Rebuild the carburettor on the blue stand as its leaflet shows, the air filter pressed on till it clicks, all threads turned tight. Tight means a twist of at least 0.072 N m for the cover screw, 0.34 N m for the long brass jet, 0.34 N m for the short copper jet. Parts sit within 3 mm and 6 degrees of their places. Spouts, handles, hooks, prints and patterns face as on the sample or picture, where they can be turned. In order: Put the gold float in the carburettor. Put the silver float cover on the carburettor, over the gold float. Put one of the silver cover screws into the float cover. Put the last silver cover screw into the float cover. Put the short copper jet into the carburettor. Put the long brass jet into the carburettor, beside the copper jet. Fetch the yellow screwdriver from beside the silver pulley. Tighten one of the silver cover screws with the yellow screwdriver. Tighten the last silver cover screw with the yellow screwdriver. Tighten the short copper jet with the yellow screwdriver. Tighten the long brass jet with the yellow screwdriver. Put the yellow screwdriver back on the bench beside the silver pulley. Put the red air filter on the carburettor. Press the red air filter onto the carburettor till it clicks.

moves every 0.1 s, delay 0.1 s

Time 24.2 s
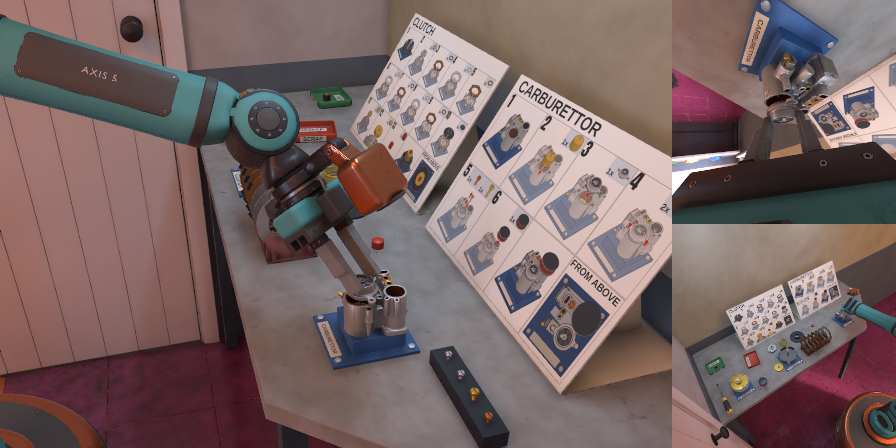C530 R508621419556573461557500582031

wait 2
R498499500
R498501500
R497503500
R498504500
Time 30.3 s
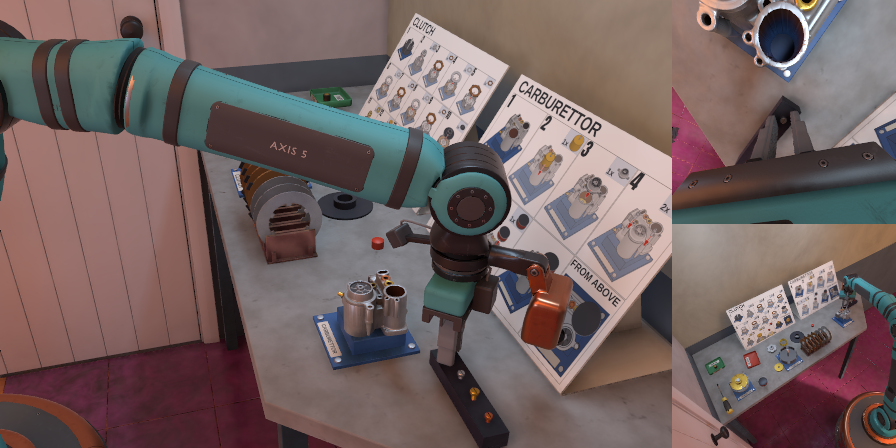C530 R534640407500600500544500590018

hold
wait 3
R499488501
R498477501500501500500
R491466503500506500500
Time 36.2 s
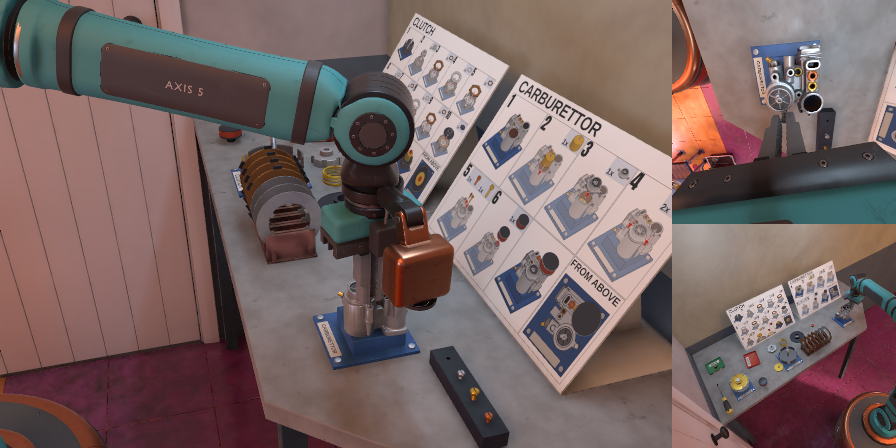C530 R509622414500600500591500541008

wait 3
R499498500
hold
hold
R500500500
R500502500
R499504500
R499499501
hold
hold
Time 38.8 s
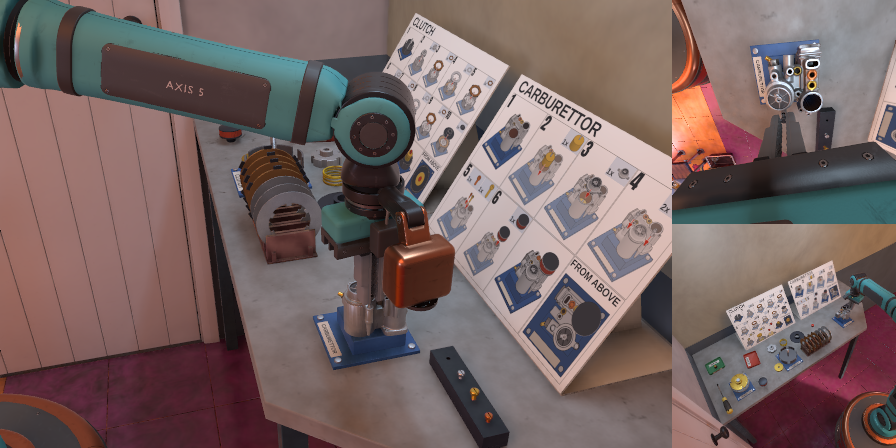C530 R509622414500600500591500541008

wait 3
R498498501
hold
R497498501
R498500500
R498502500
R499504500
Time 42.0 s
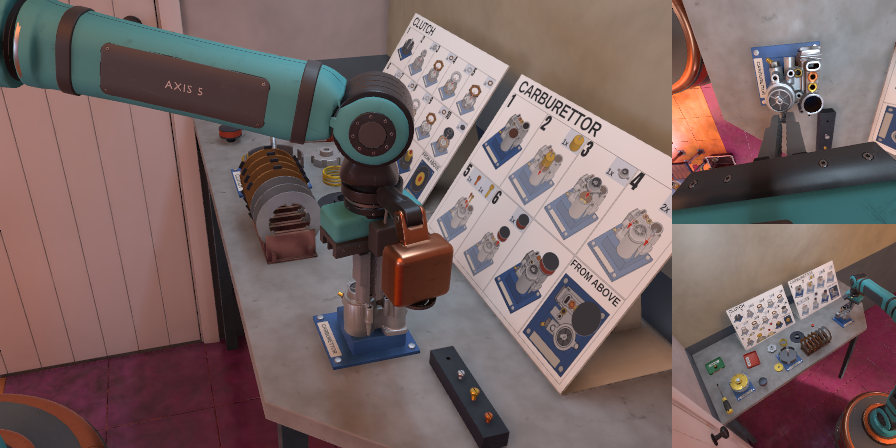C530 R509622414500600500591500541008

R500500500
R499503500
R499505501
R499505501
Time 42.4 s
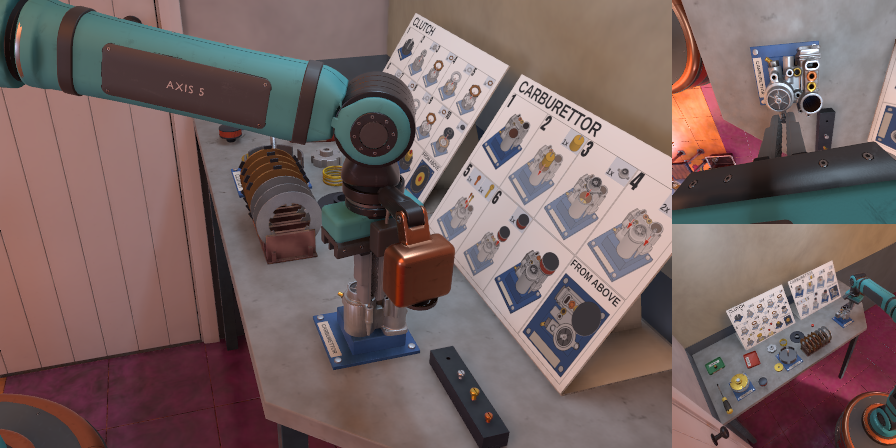C530 R509622414500600500591500541008

R499505501
R499505500
R499505500
hold
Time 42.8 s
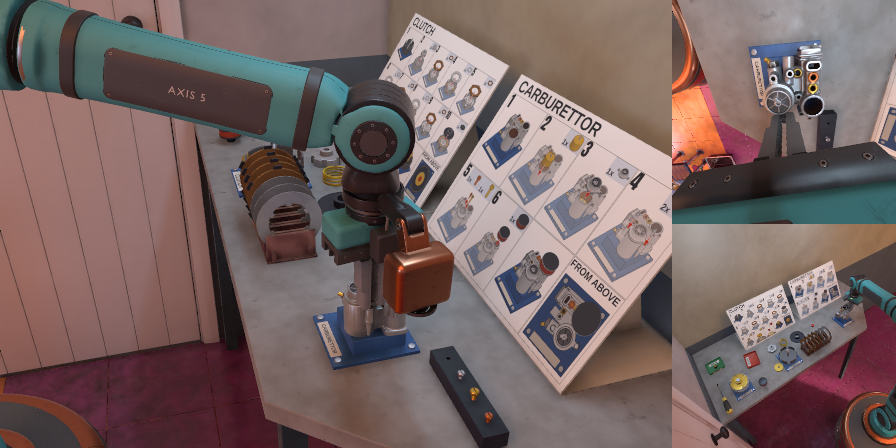C530 R509625414500600500591500541008

hold
R499499501
hold
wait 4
R500499501500500500510
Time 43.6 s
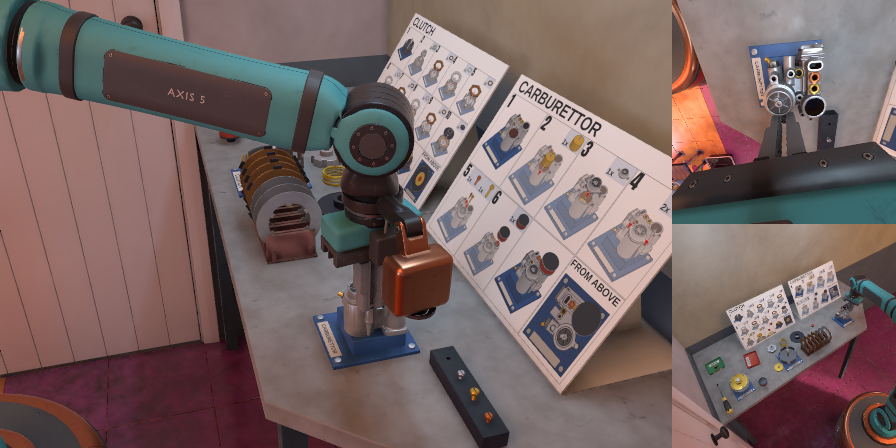C530 R509625414500600500591500541008

R500499501500500500509
hold
R499498500
hold
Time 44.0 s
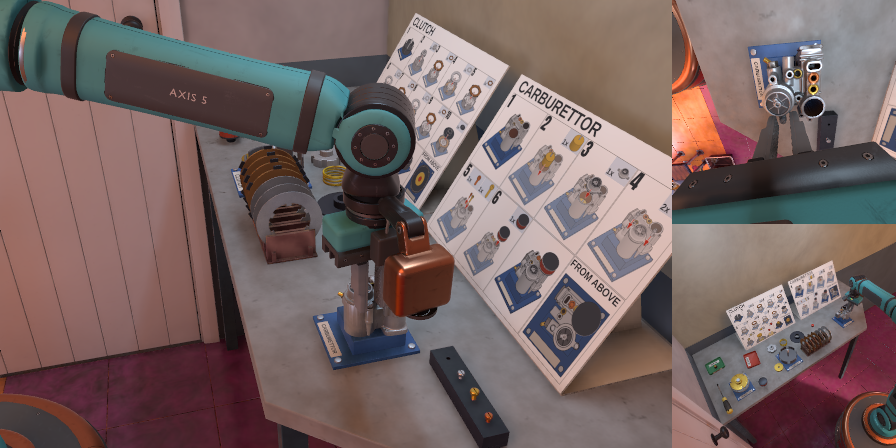C530 R509625414500600500591500541017

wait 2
R500487500500499500500
R503478498500497500500
R513482493500491500500
R523496487500484500500
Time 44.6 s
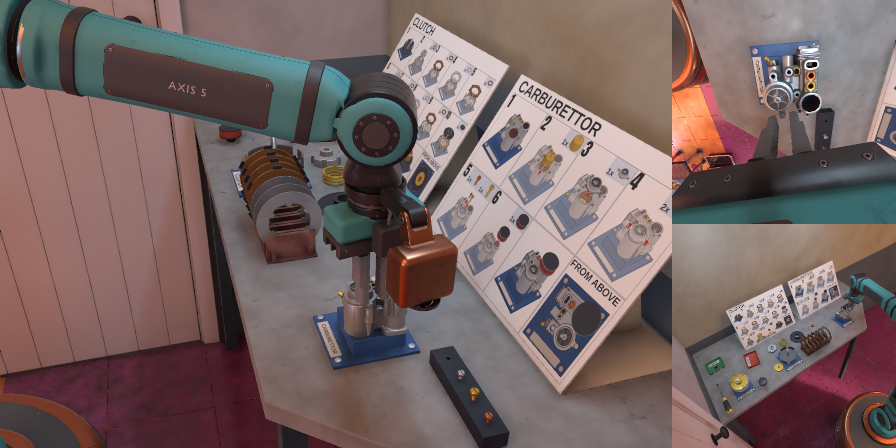C530 R510621414500600500591500542017

R531510482500479500500
R534516480500477500500
R534517480500476500500
R534518481500476499500
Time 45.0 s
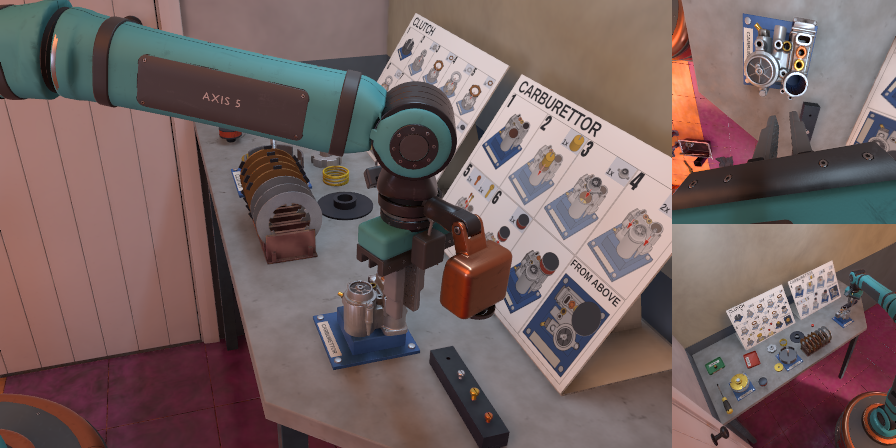C530 R520624408500600500578500562017

R534518481499477499500
R532517482499478499500
R527514485499481500500
R520510488500485500500
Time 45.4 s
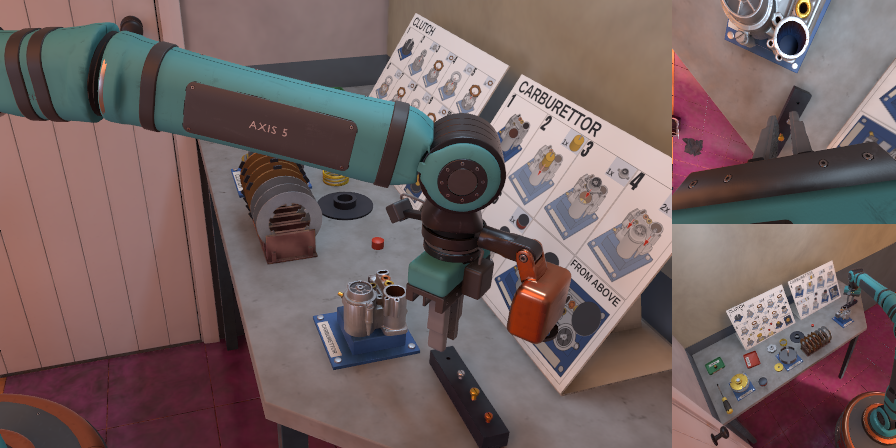C530 R532630401500600500559500581017

R511505493
hold
hold
hold
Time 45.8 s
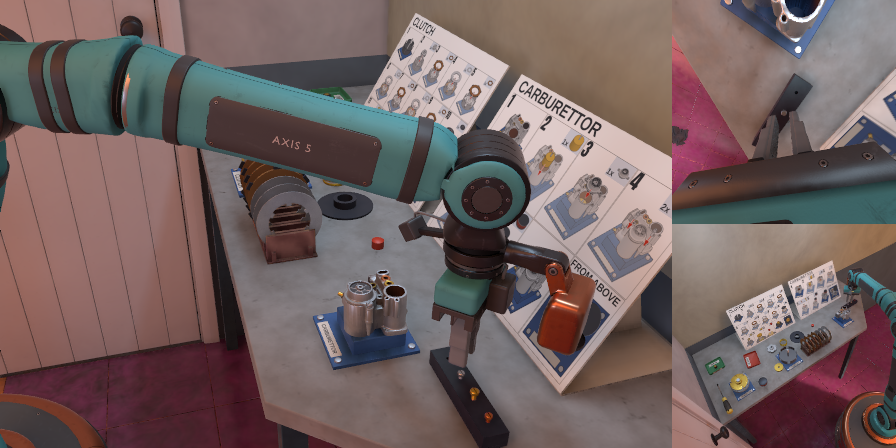C530 R536633399500600500550500586017

R499506500500500499503
R499513500
R499519500
R499518501
R499511501
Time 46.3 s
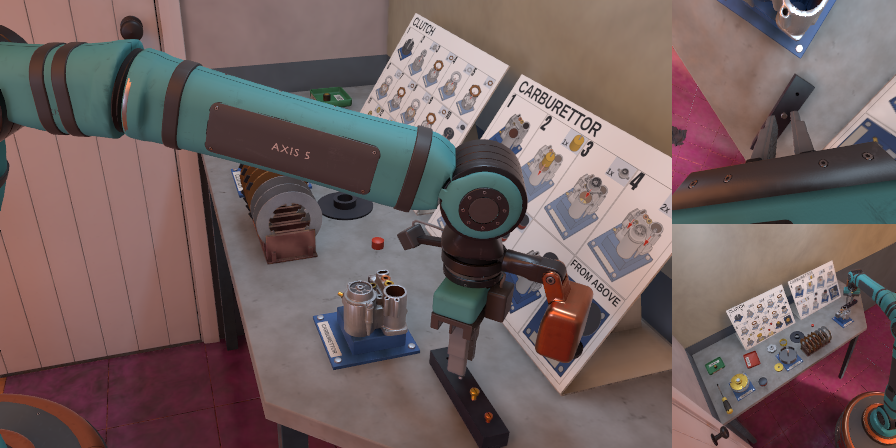C530 R536636399500600500550500586020

hold
hold
hold
R499499500500500500480
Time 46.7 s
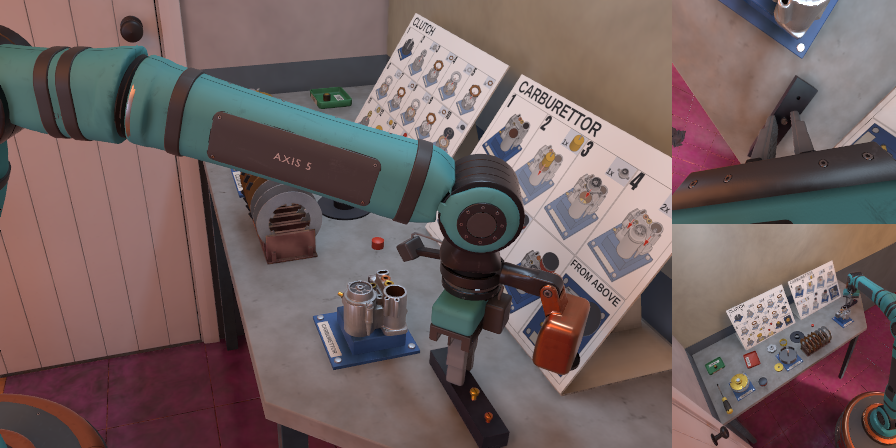C530 R536639399500600500550500586020

hold
hold
R499498501
hold
hold
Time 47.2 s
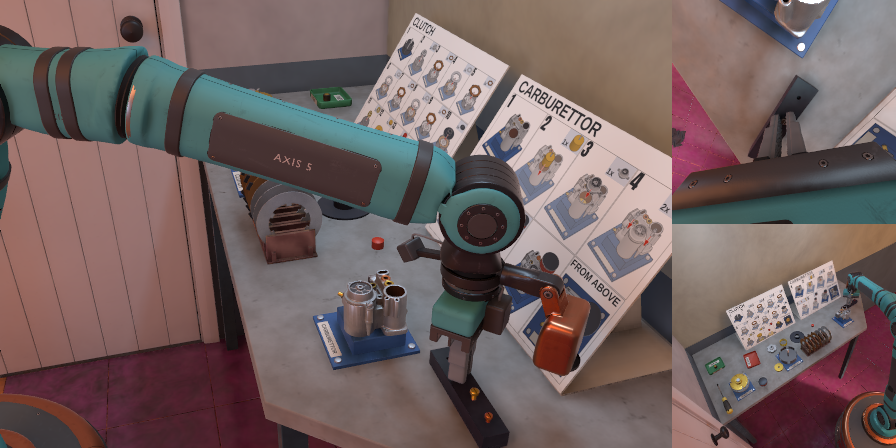C530 R536640399500600500550500586008

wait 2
R499488501
R498476502
R492463507500504500500
R484457514500508500500
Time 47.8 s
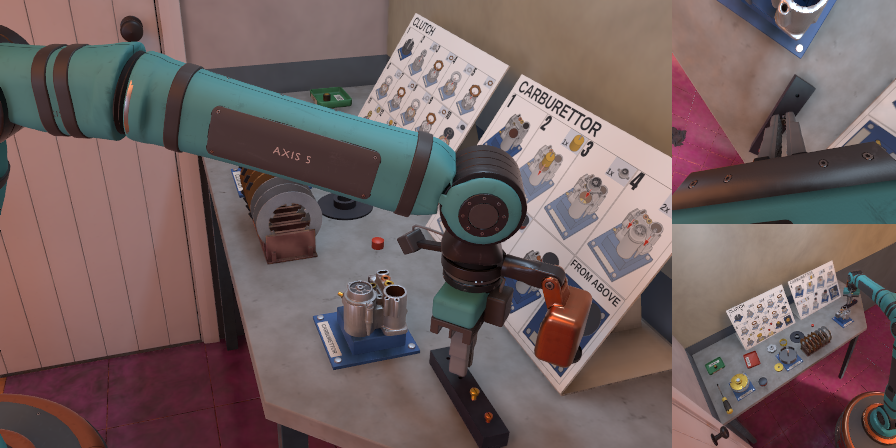C530 R536635399500600500550500586008

R474461522500514500500
R466469529500518500500
R461477533500521500500
R460481535500522500500
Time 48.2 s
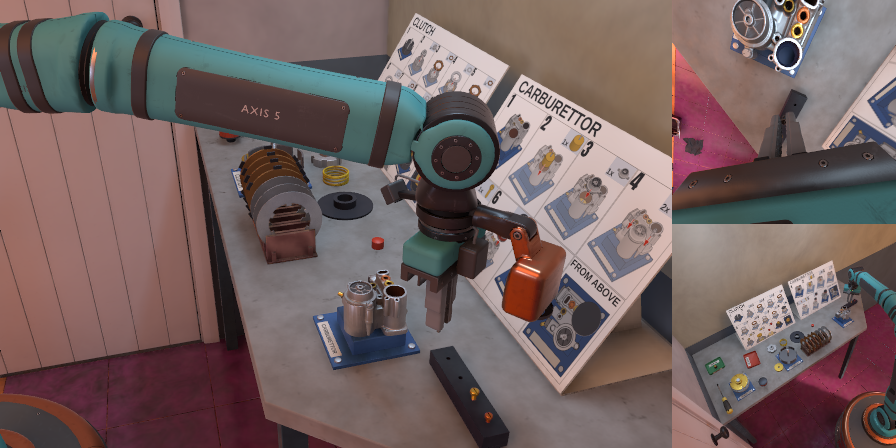C530 R527624406500600500564500577008

R459482535500522500500
R460482535500521501500
R460481535500521501500
R461483534500521500500
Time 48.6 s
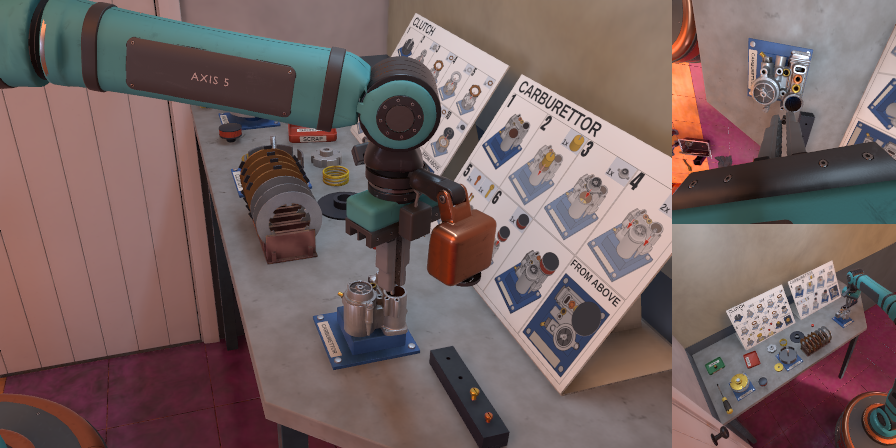C530 R514618417500600500581500558008

R467493528500517500500
R476504520500512500500
R487515511501507501500
R495519505
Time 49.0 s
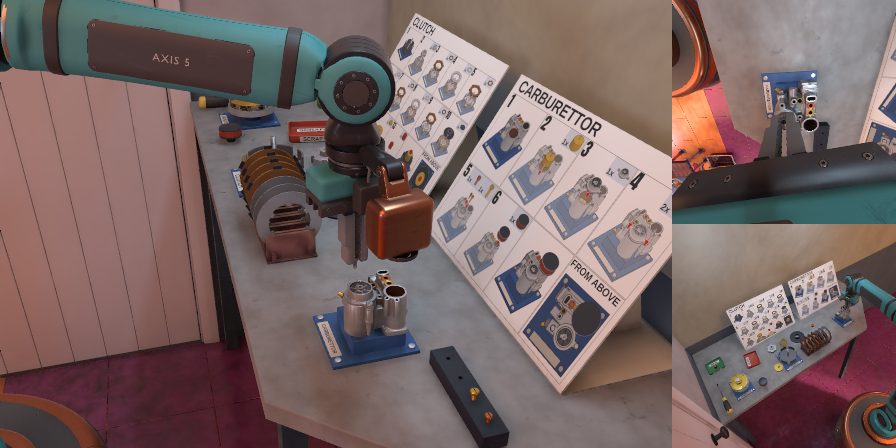C530 R504616426500600499591500542008

R498513501500501500500
R498506500
hold
hold
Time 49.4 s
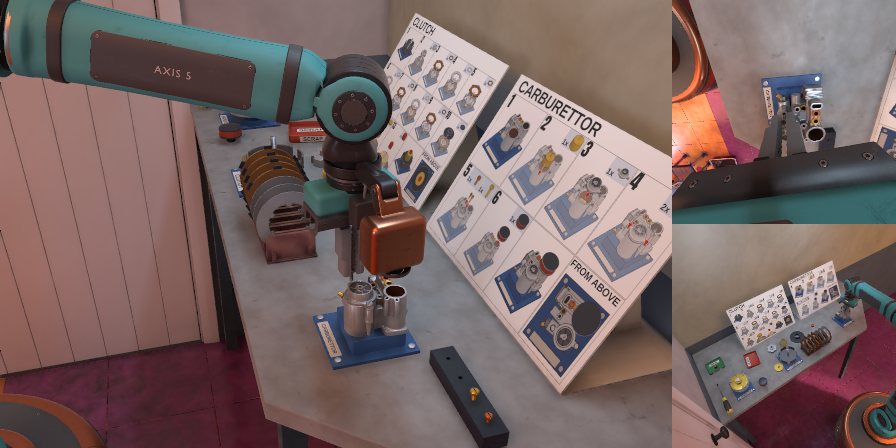C530 R503621427500600500592500540008

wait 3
R499499500
hold
hold
R500500500
R500501500
R500503500
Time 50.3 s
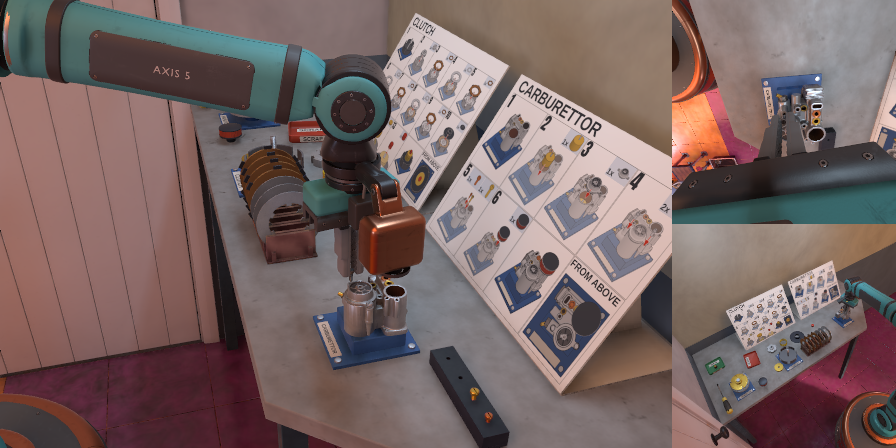C530 R503621427500600500591500540008

R499504500
R499505500
R499505500
R499505500
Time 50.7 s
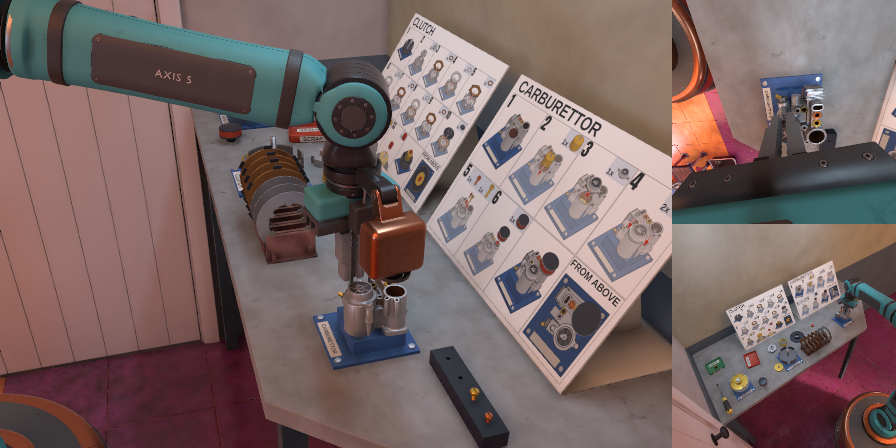C530 R503623427500600500591500540008

R499499500
hold
hold
hold
hold
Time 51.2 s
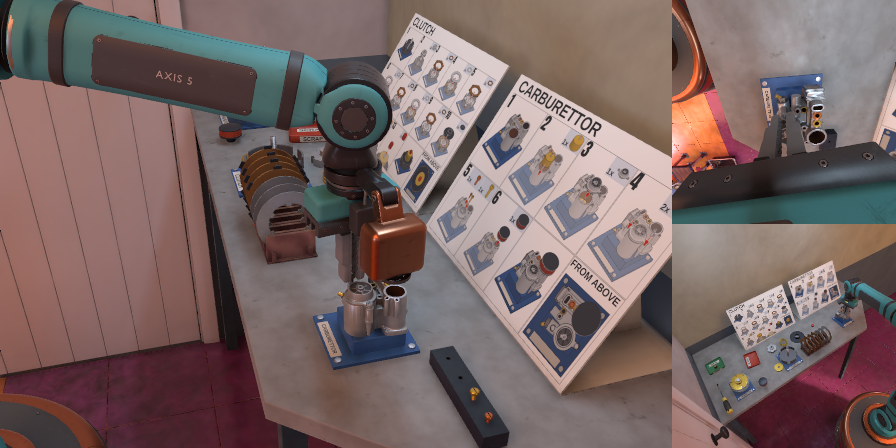C530 R503623427500600500591500540008

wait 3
R499498501
R499499501
R499500501
R499503500
R499505500
R499499500
hold
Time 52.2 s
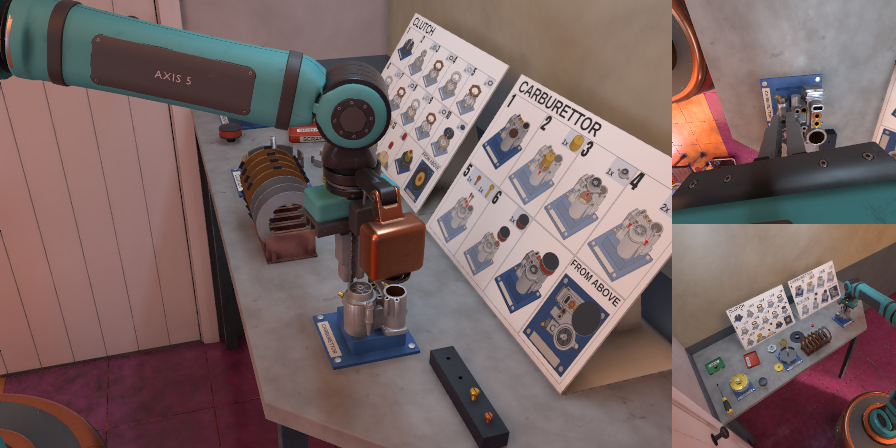C530 R503623427500600500591500540008

hold
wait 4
R498498500
hold
R498499501
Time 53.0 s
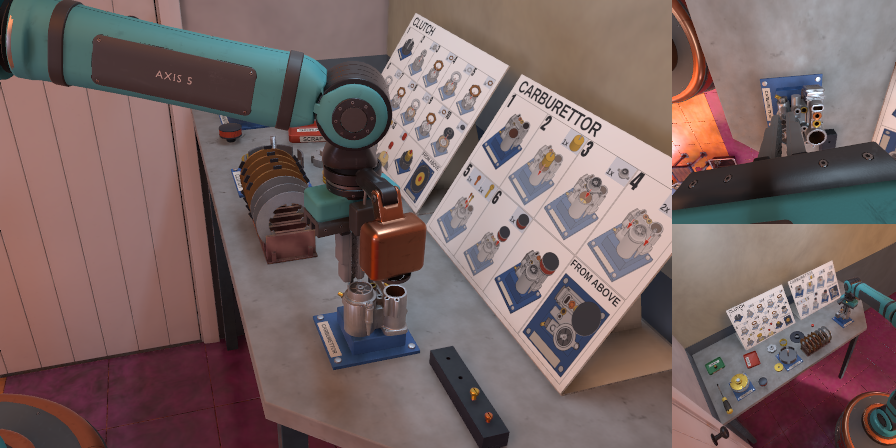C530 R503623427500600500591500540008

R499501501
R499503501
R499505500
R499506500
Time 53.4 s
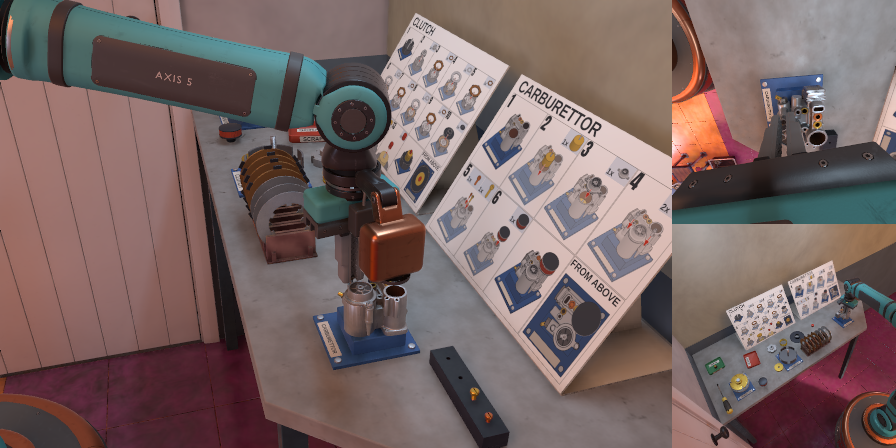C530 R503624427500600500591500540008

R499505500
R499503500
R499499500
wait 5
R499499500500500500510
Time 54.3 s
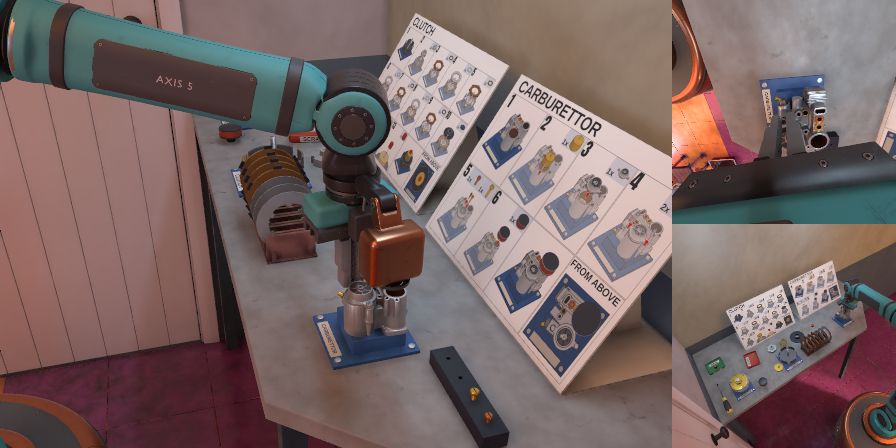C530 R503625427500600500591500540008

R499499500500500500509
hold
hold
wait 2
R500486499500499500503
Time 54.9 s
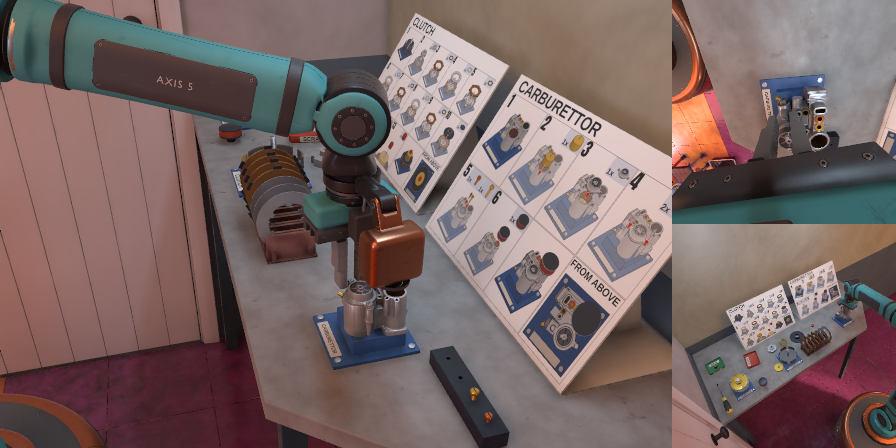C530 R503625427500600500591500540017

R503477495500498500500
R513479480500494499500
R525492464500490499500
R535505450500487500500
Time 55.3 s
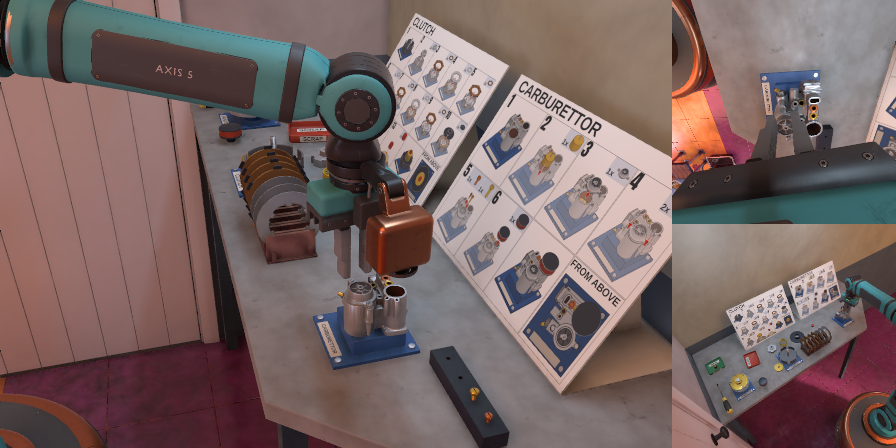C530 R504620425500600500590500543020

R539511445500485500500
R539513444500484500500
R538513444500484500500
R538513444500484500500
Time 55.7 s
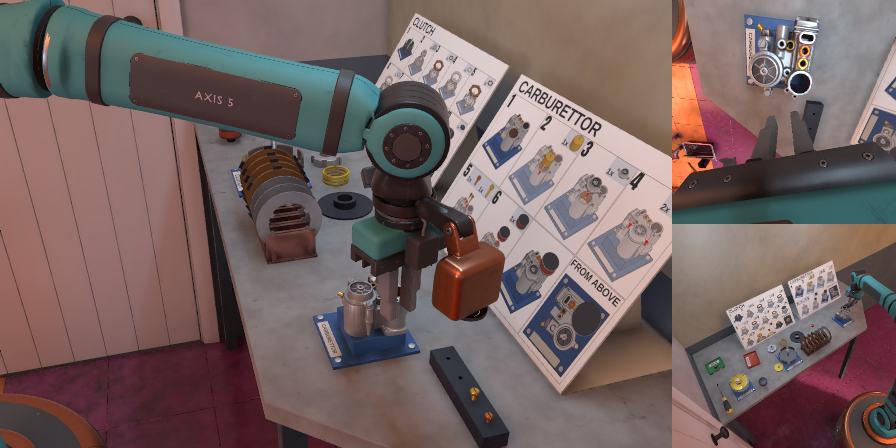C530 R519623406500600500581500559020

R538513444500484500500
R537513445499485499500
R535514449499486499500
R527517461499489499500
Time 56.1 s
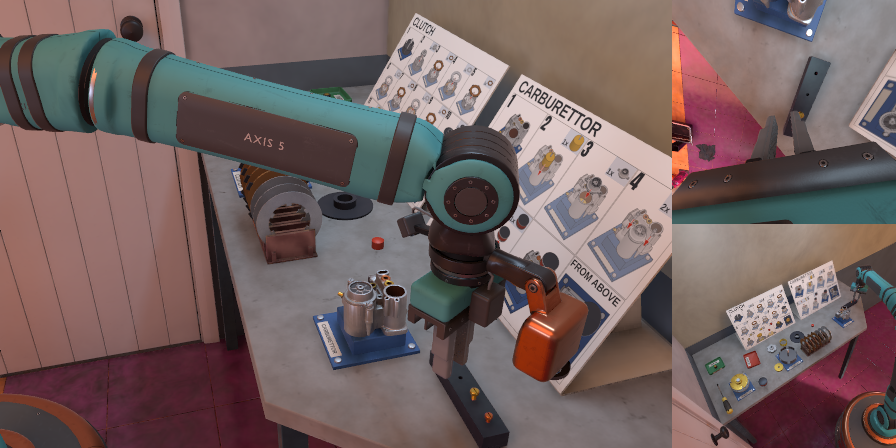C530 R532628387500600501569500573020

R518519475500493500500
R508514489
hold
hold
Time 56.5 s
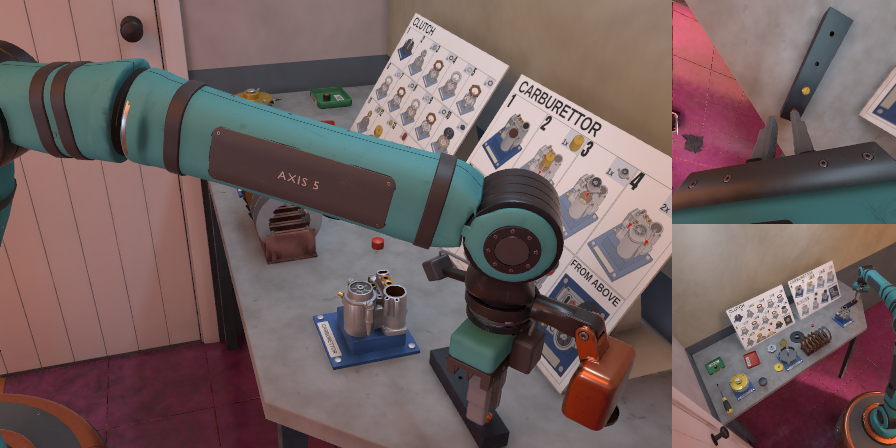C530 R538634378499600501562500578020

hold
hold
R499504500
R499509500
R499513500500499499500
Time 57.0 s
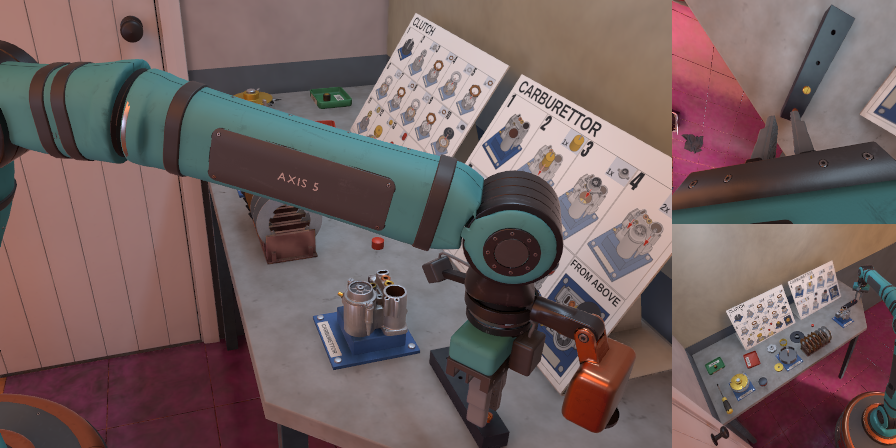C530 R538634378500600500563500578020

R500512501
R499507501
hold
hold
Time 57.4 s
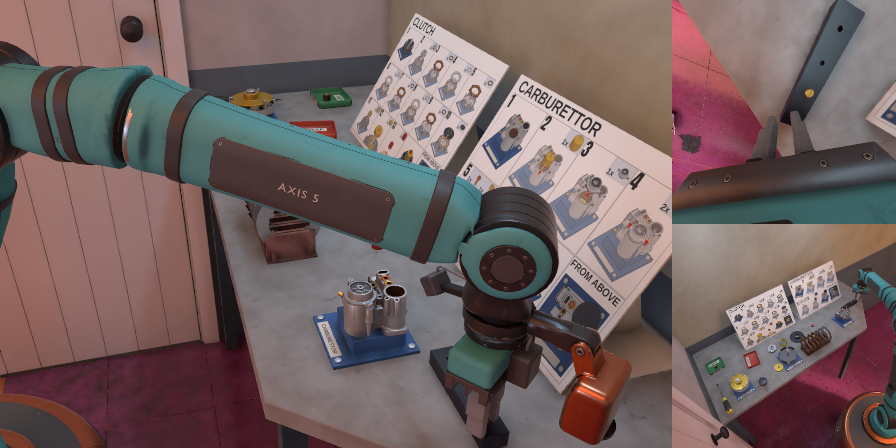C530 R538638378501600501562499579020

hold
R499502501499500501480
hold
hold
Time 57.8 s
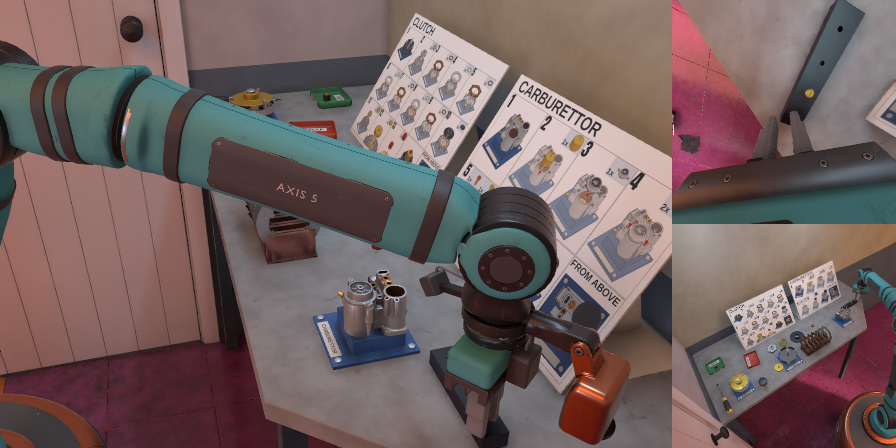C530 R539638378501600501562499579008

hold
hold
hold
hold
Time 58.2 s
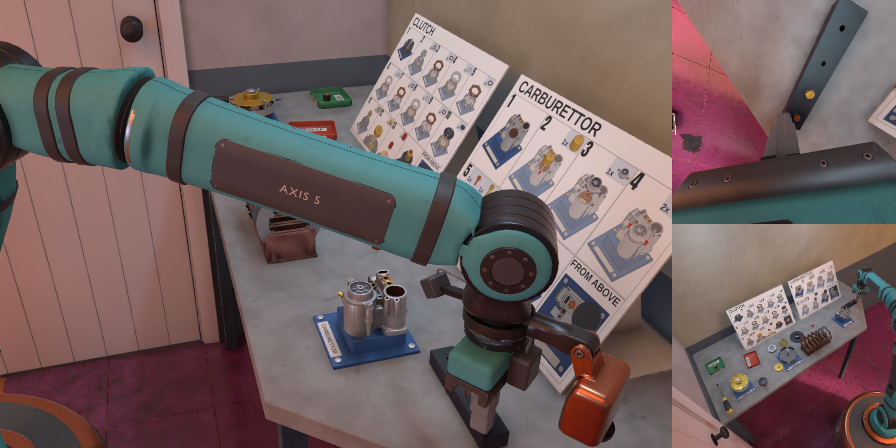C530 R538639378500600500562500579000

hold
hold
hold
hold
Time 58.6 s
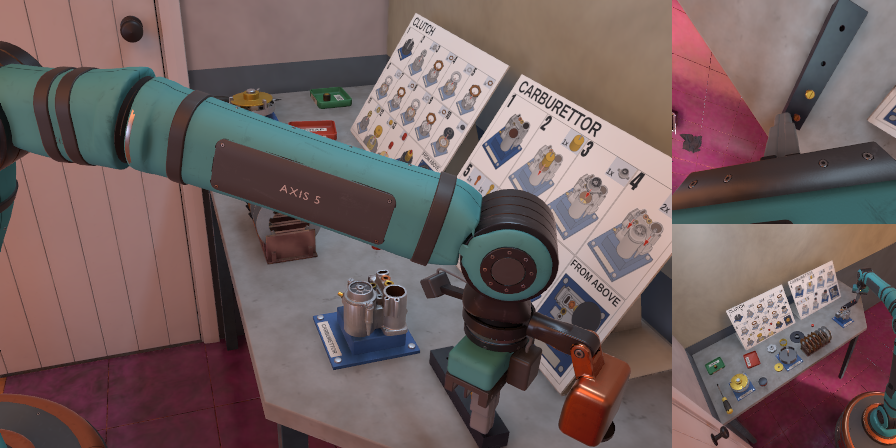C530 R538639378500600500562500579000

hold
R499490501
R500482501500499499500
R503480505500495499500
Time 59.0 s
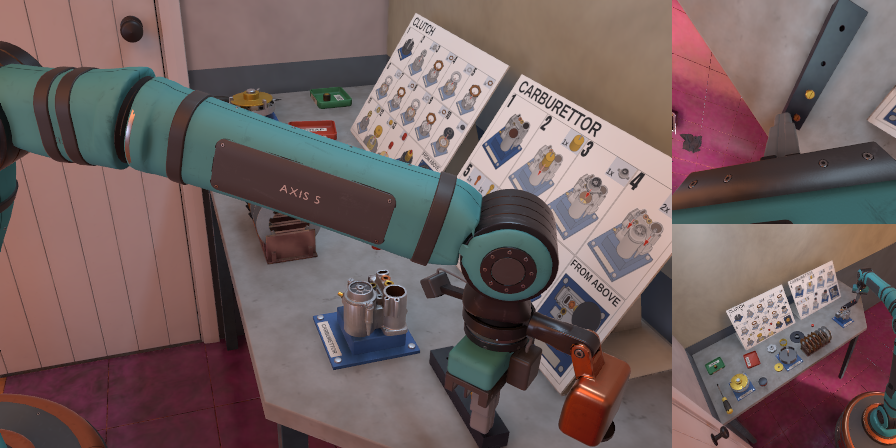C530 R538639378500600500562500579000

R506486509500491500500
R507495511500489500500
R507501509500490500500
R503501506
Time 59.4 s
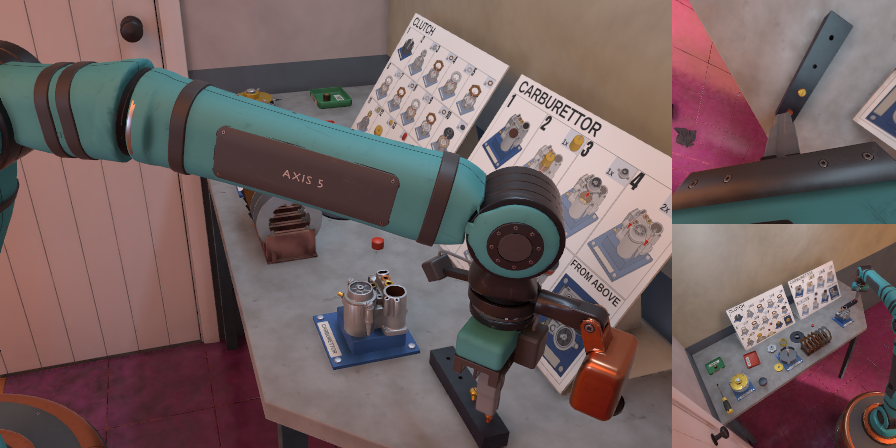C530 R540634380500600500556500583000

R501500503500497500500
hold
hold
R499503501500500500520
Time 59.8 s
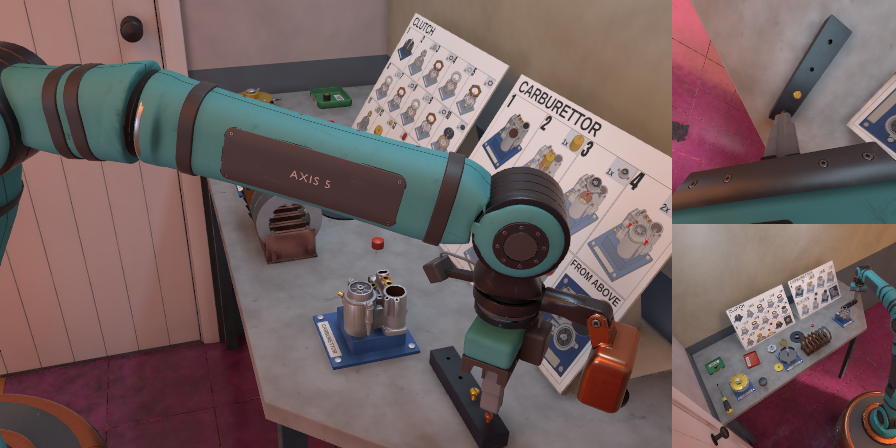C530 R541635381500600500551500586000

R499507501
R499511501
R499511501
R499507501
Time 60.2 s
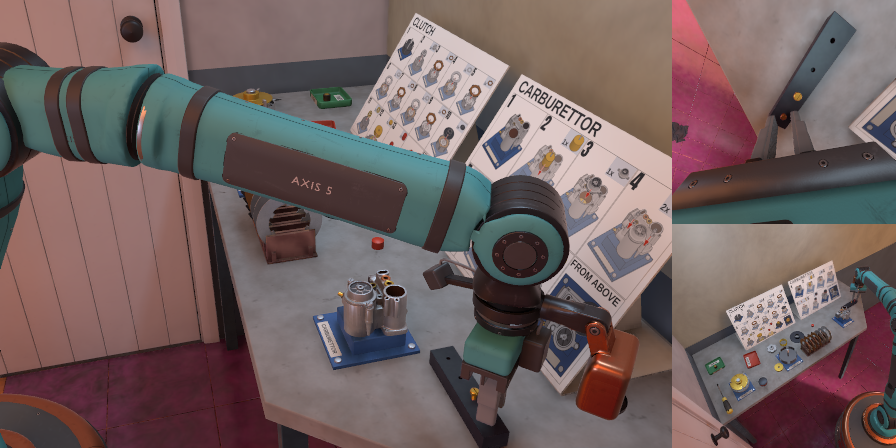C530 R541638381500600500551500586020

hold
hold
hold
R499498501500500500480
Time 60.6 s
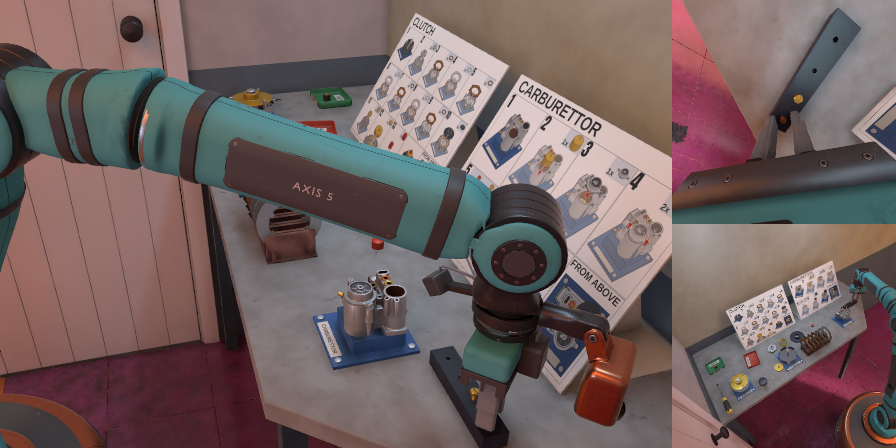C530 R541639381500600500551500586020

hold
hold
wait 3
R498486501
R497475503500501500500
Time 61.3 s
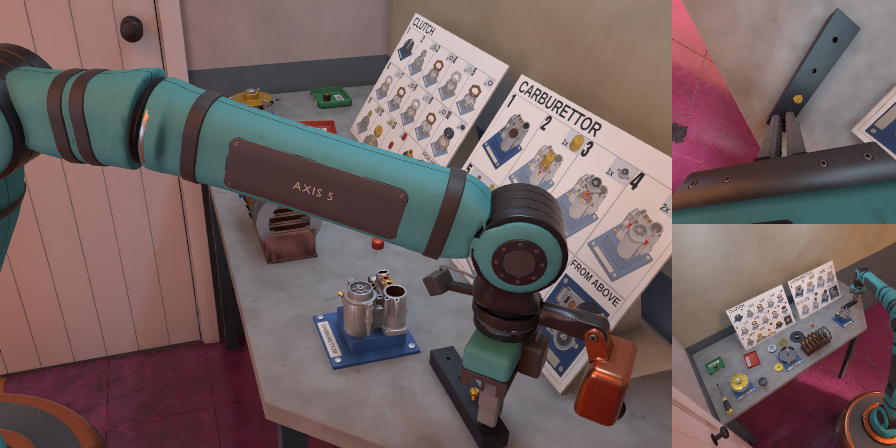C530 R541639381500600500551500586008

R490465516500507500500
R483466531500514500500
R476470545500520500500
R472474550500523500500
